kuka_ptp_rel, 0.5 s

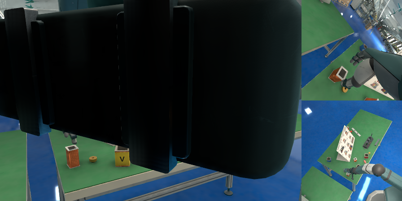R joints -58 71 83 -11 -8, 385 548 107, 7 -4 -100, 43 90 0, 63, tips 15 8 125, 21 86 125, 4 86 125. Torso joints 860. Base. Camera -142 -106 416, 83 51 -23, 52 -85 -1

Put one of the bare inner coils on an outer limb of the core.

PTP_REL {A1 -0.04, A2 0.88, A3 -0.92, A4 -0.16, A5 -0.04}
